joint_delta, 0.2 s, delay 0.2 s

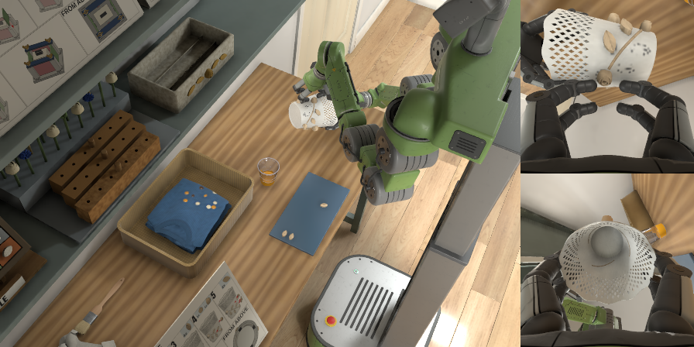R joints 50 -10 56 4 137 -135 130, 437 -246 161, 57 81 14, -33 38 -86, 112, tips 18 -65 147, 18 64 147, -18 64 147, -18 -62 147. L joints -47 8 60 41 31 -108 -44, 488 -212 234, 27 -19 -94, 57 82 0, 28, tips 18 23 131, 18 -21 130, -18 -22 131, -18 22 131. Torso joints 821. Base. Camera -22 1138 1606, 28 -55 -78, -87 -49 3

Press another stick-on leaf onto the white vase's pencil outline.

R500498502499503498501485t499526503i502457501m502457501r502536501 L490403605533521411628501t500499500i500499500m500500500r500500500 B500500500
